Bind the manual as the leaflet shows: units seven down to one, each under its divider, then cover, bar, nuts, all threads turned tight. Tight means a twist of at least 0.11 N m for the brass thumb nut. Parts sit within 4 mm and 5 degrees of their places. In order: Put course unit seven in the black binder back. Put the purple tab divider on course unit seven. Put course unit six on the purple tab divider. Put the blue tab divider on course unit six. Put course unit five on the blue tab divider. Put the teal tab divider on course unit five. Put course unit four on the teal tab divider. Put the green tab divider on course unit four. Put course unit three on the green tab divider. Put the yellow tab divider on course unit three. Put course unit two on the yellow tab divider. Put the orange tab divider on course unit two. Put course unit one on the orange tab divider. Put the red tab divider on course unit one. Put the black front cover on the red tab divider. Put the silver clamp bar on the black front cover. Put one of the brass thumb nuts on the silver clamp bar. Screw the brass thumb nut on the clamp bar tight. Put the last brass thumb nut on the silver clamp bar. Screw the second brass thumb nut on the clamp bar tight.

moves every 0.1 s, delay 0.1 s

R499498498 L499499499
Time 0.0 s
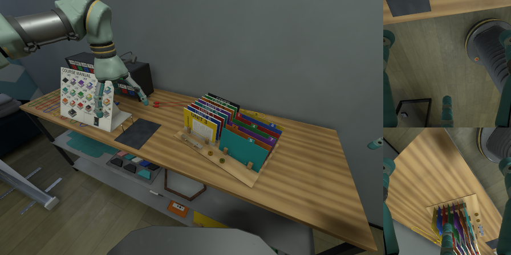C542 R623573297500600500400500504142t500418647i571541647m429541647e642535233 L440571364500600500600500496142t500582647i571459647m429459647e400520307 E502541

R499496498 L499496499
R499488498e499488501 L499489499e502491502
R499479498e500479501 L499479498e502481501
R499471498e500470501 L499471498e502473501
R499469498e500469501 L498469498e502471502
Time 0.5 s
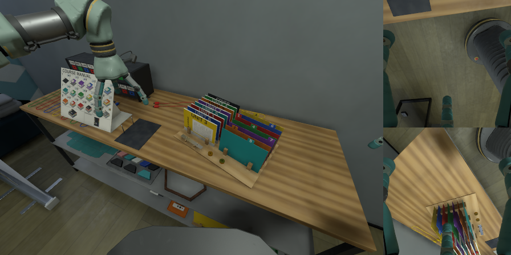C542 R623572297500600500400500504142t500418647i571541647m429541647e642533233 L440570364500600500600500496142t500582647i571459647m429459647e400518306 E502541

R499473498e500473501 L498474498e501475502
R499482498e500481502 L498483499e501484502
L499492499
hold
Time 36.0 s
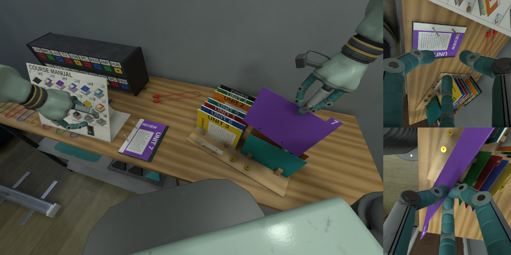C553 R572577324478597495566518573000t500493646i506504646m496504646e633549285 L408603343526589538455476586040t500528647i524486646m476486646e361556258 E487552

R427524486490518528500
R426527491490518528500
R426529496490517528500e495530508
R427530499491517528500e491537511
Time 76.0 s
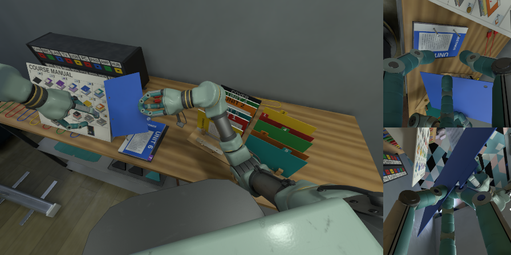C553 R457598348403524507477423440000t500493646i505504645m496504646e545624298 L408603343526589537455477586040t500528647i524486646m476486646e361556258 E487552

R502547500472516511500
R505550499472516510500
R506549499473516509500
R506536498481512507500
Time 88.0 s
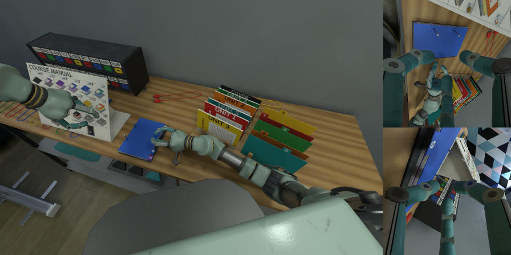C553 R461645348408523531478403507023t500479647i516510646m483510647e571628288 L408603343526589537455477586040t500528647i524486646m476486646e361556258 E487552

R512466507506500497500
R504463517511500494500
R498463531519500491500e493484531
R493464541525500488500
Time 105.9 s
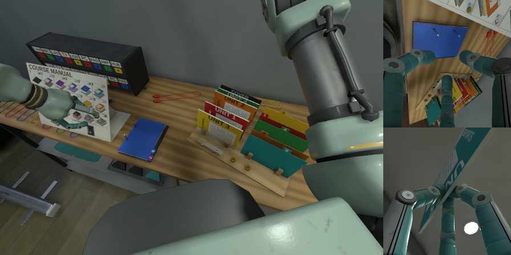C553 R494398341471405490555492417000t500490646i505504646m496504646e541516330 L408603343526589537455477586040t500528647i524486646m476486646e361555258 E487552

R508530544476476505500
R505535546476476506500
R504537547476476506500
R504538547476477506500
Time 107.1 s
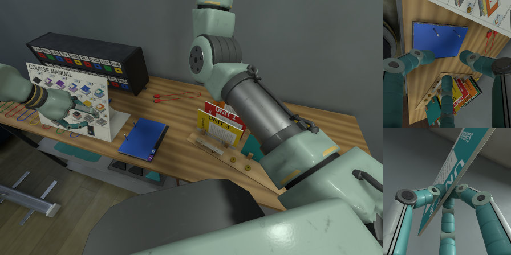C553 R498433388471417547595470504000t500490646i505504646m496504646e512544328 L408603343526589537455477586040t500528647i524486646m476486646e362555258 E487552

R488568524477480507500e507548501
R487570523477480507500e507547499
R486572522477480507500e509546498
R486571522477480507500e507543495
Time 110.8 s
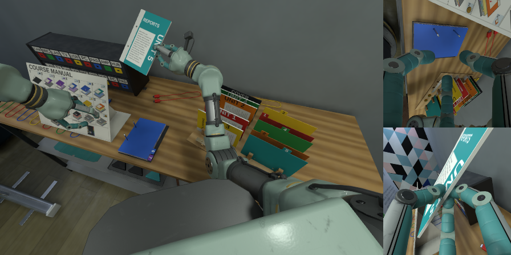C553 R468570397421487560531575558000t500490646i505504646m496504646e524616303 L408603343526589537455477586040t500528647i524486646m476486646e362555258 E487552

R502501498e536501512
R499517488494496502500e535507502
R495537476488493504500e528516489
R493554464483490506500i466479465e520524475
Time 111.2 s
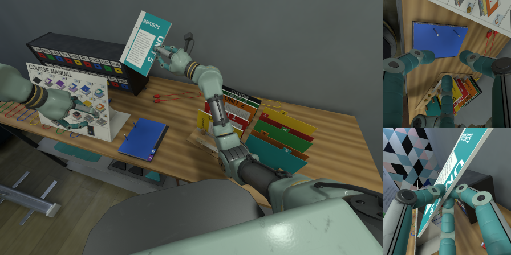C553 R468571396421487560531576557000t500490646i505504646m496504646e535617305 L408603343526589537455477586040t500528647i524486646m476486646e361555258 E487552

R492560457481489507500e514528466
R493562453480488508500e512528463
R493562452480488507500e512526462
R494562452480488507500e512523462
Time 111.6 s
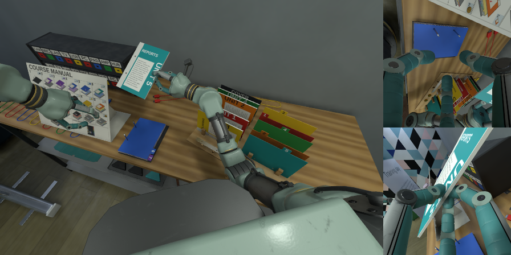C553 R465592383414494551518589541000t500490646i505504646m496504646e541625296 L408603343526589537455477586040t500528647i524486646m476486646e361555258 E487552

R494561452480489507500
R494562452480489508500
R493562452480489507500
R494560455481489507500
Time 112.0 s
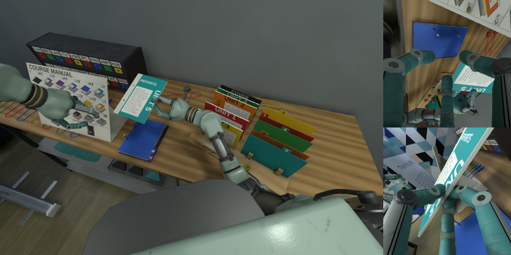C553 R462613367409497541507597522000t500490646i505504646m496504646e544633283 L408603343526589537455477586040t500528647i524486646m476486646e361555258 E487552

R495557459483490506500e502510472
R496551467487492505500
R497542476491494504500
R499530486
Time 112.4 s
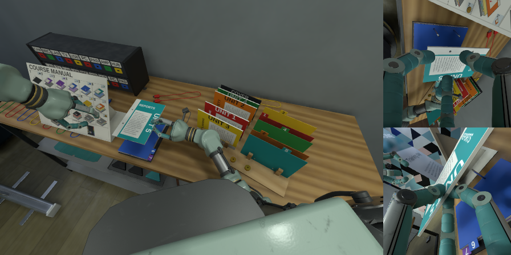C553 R460631355405498532499600504000t500490646i505504646m496504646e546637273 L408603343526589537455477586040t500528647i524486646m476486646e361555259 E487552

R500519493497498501500e501500499
R501510497e502500502
Re503499503
hold
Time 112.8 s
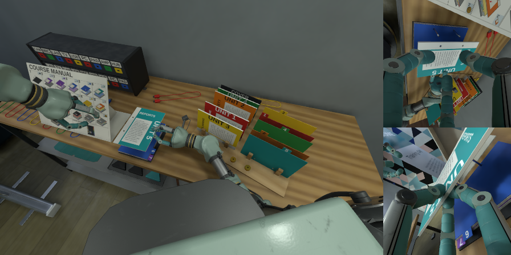C553 R459638352405498530498600501000t500490646i505504646m496504646e546637271 L408603343526589537455477586040t500528647i524486646m476486646e362555259 E487552

hold
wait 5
R501499500
hold
hold
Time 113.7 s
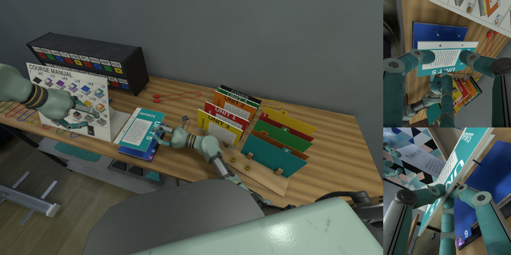C553 R459639352405498530498600501000t500490646i505504646m496504646e547637271 L408603343526589537455477586040t500528647i524486646m476486646e361555259 E487552

hold
R498501500499501499500
R495504501498501497500
R492506502497501495500
R491507502497501494500
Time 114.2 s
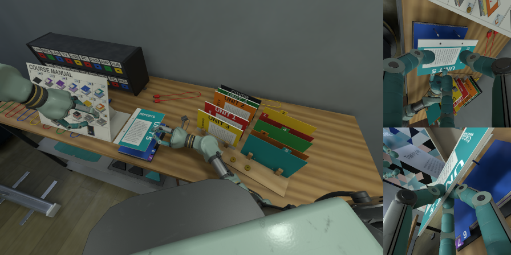C553 R458640353405500531500600499000t500490646i505504646m496504646e546637271 L408603343526589537455477586040t500528647i524486646m476486646e361555259 E487552

R494508501497501495500
R498508500
R501506500
R501503501
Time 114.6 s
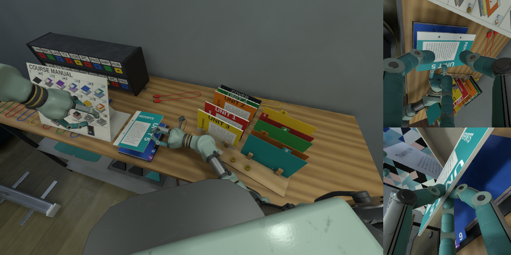C553 R456643354405506531505600496000t500490646i505504646m496504646e546637273 L408603343526589537455477586040t500528647i524486646m476486646e362555259 E487552

R500501501
R499500500
R499500499
R499500498
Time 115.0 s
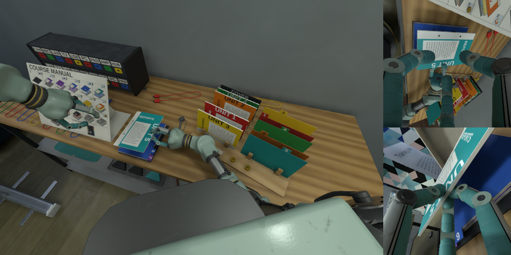C553 R456644354405506531505600496000t500490646i505504646m496504646e545637273 L408603343526589537455477586040t500528647i524486646m476486646e361555259 E487552

R500500497
R501500497
R502500498
R502500499
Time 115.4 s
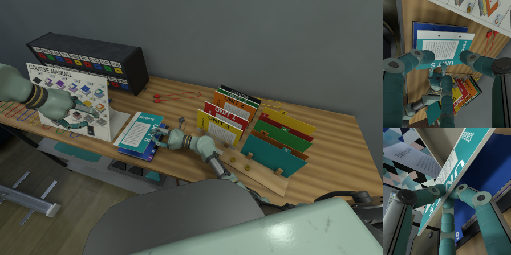C553 R456644354405506531505600496000t500490646i505504646m496504646e545637273 L408603343526589537455477586040t500528647i524486646m476486646e361555259 E487552

R502502500
R501504500
hold
hold
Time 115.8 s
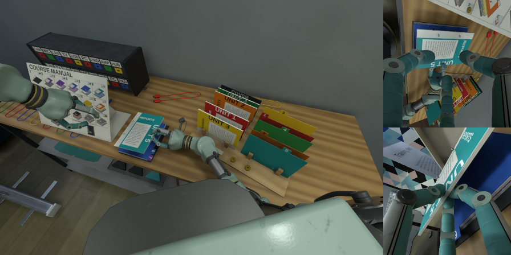C553 R456646354405506531505600496000t500490646i505504646m496504646e545637273 L408603343526589537455477586040t500528647i524486646m476486646e362555259 E487552

hold
hold
R500500500500500499500
R500501500500500498500
R500503500499500497500
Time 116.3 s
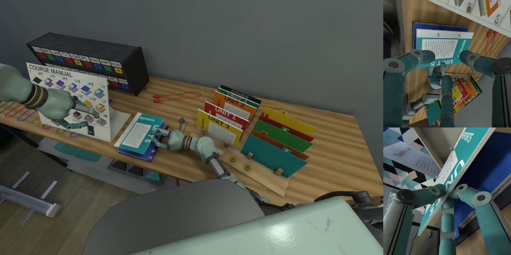C553 R456646354405507531506600496000t500490646i505504646m496504646e545637273 L408603343526589537455477586040t500528647i524486646m476486646e361555259 E487552

R500504499499500495500
R500506499498500494500
R500506500498500494500t500529479
R500504500498500495500
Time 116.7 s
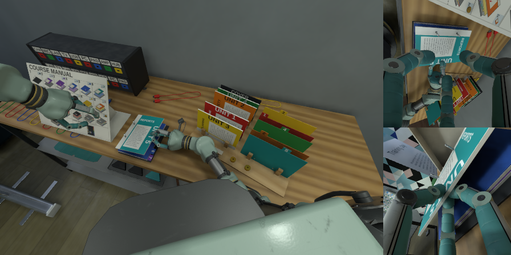C553 R456648354406512531511599494000t500490646i505504646m496504646e546636274 L408603343526589537455477586040t500528647i524486646m476486646e361555259 E487552

R500503500499500496500
R500501500499500497500
hold
hold
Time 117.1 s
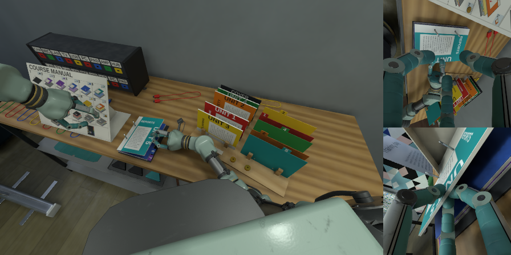C553 R456650354406517531516599493000t500490646i505504646m496504646e546636275 L408603343526589537455477586040t500528647i524486646m476486646e361555259 E487552

hold
hold
R501498499t500516491i480488485m520487484
Rt500501500i499500500m501500500
R502498499t500499500i501501500m499501500
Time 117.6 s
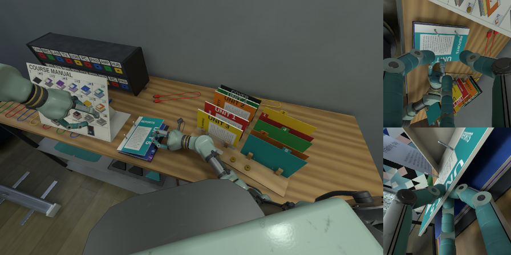C553 R456650354406518531516598492000t500489646i505504646m496505647e547636275 L408603343526589537455477586040t500528647i524486646m476486646e361555259 E487552

R503498499t500498500i502501500m498501500
R504498498t500497499i502501499m498501499
R505498498t500493499i507503499m492503499
R509497496t500493500m491503499
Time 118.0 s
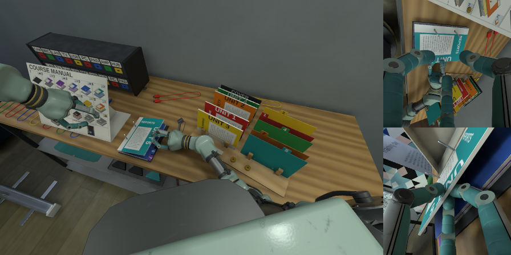C553 R456650354406518531516598492007t500486646i508507646m493507647e547636275 L408603343526589537455477586040t500528647i524486646m476486646e362555259 E487552

R514495495t500496501i506502501m490503500
R519493493t500500501m492501500
R522489492
R523483492m499499500
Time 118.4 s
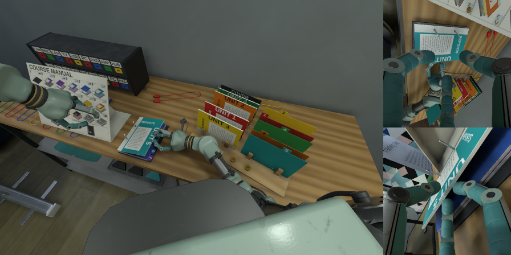C553 R460649353406517531516598492021t500481647i515510647m483510646e550637273 L408603343526589537455477586040t500528647i524486646m476486646e362555259 E487552

R523475491500499500500m502499500
R525469486501497498500m503499500
R528464479502495495500e536496500
R536462470503492492500e546493501
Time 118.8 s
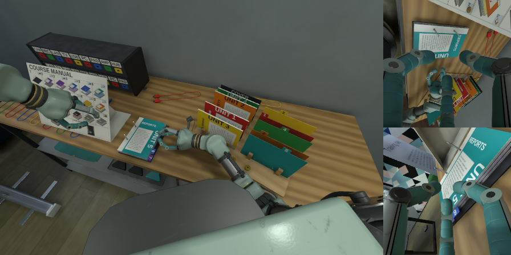C553 R468642349406519530517598493021t500482647i515509647m483509646e558637272 L408603343526589537455477586040t500528647i524486646m476486646e361555259 E487552

R544463462504490489500
R552465458505488487500
R556467456505486485500
R560468458506485484500
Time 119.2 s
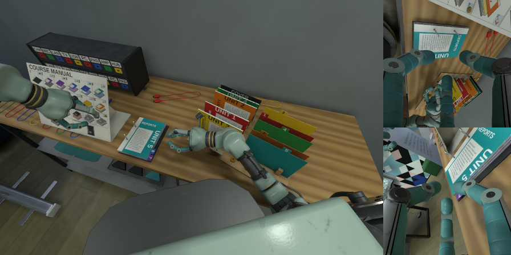C553 R481631338407529521529596500020t500482647i515509647m484509646e575634271 L408603343526589537455477586040t500528647i524486646m476486646e361555259 E487552

R562469460506483482500e576453519
R565470464507482481500e574445520
R567471467507481480500e571437520
R569473470507480479500e568429518
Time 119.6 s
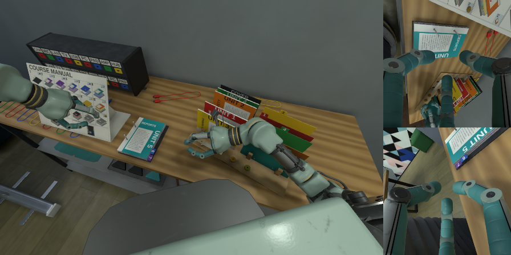C553 R501622325412546508547588513020t500482647i515509647m484509646e599621276 L408603344526589537455477586040t500528647i524486646m476486646e361555259 E487552

R570474472507480478500e563424514
R571475475507479478500e556420509
R572477479507479477500e548420505
R573479483508478477500e540421500
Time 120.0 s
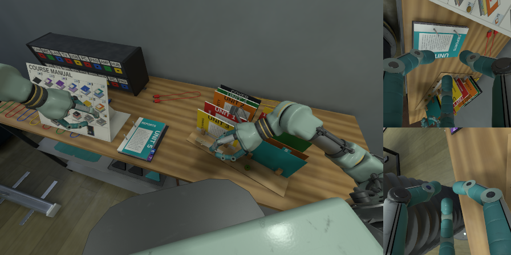C553 R520615317423564496560575528020t500482647i515509647m484509646e620598280 L408603344526589537455477586040t500528647i524486646m476486646e361555259 E487552

R573481487508478476500e533425497
R573484492508477476500e525431496
R572487497508477476500e518442495
R570491503508477476500e511456497
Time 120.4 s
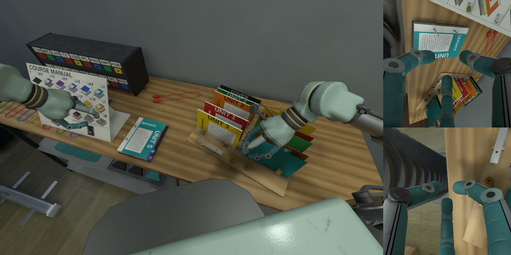C553 R543611312444582487568554549020t500482647i515509647m484509646e633573279 L408603344526589537455477586040t500528647i524486646m476486646e361555259 E487552

R568495510508478476500e505474499
R563501517508479476500e500489505
R557505522507481478500e496502509
R545507523506485482500
